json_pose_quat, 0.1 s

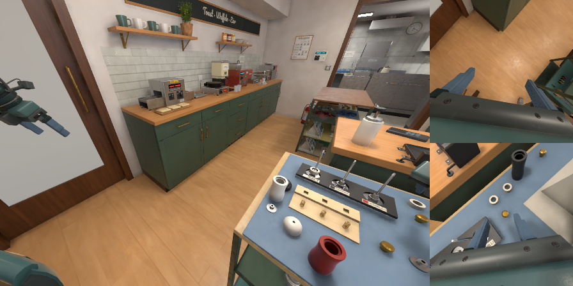R 504 -524 982, 34 -54 -77, -84 -54 0, 52. L 444 695 1085, 39 0 -92, 3 -100 1, 110. Base. Camera 117 19 1312, 84 18 -51, 21 -98 0
{"right": {"position": [0.504, -0.524, 0.982], "rotation": [0.164, 0.825, -0.453, 0.296], "gripper": 0.052}, "left": {"position": [0.444, 0.695, 1.085], "rotation": [0.002, 0.980, 0.017, 0.198], "gripper": 0.110}, "base": [0.000, 0.000, 0.000]}

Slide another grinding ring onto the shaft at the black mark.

{"right": {"position": [0.524, -0.574, 0.971], "rotation": [0.182, 0.804, -0.481, 0.298]}, "left": {"position": [0.444, 0.695, 1.084]}}
